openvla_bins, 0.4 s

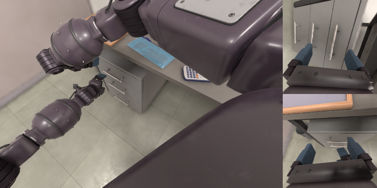R -264 -177 564, 34 -36 87, 91 35 -21, 94. L -242 -64 691, 14 -45 88, 32 -82 -47, 94. Camera 635, 0 -50 -86

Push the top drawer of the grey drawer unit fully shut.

done
